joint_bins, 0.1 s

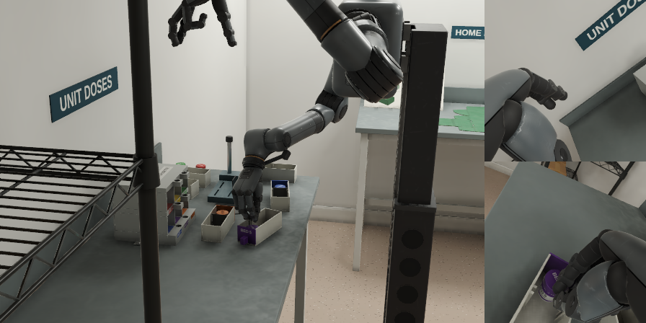R joints 14 10 -66 94 28 -50 -1, 324 175 61, -17 10 -98, 35 94 4, 0, tips 17 42 123, 24 54 124, 6 50 122, -13 41 61. L joints -25 76 68 122 93 -98 16, 373 487 589, 0 0 -100, -100 0 0, 96, tips 17 13 122, 29 -106 123, 6 -107 125, -13 -40 67. Torso joints 884. Base. Camera 8 1807 771, 20 -93 -31, -98 -21 0

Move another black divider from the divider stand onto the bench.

128 128 128 128 128 128 128 0 128 128 128 128 128 128 128 128 128 128 128 128 128 128 128 128 128 128 128 255 128 128 128 128 128 128 128 128 128 128 128 128 128 128 128 128
